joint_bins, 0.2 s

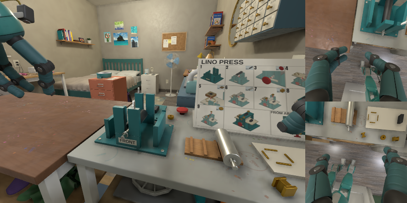R joints 73 61 -43 140 -103 102 -13, 366 -150 208, 34 6 -94, 20 -98 0, 126, tips 0 -75 146, 12 74 147, -12 74 147. L joints 36 90 -11 137 -97 90 -25, 368 326 212, 34 4 -94, 13 -99 0, 42, tips 0 30 145, 12 -29 147, -12 -30 147. Torso joints 473. Base. Head 17 19. Camera 196 28 268, 91 28 -32, 29 -96 0

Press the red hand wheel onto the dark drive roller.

128 128 128 128 128 128 128 255 128 128 128 128 128 128 128 128 128 128 128 128 128 128 128 128 86 128 128 128 128 128 128 128 128 128 128 138 126 115 128 128
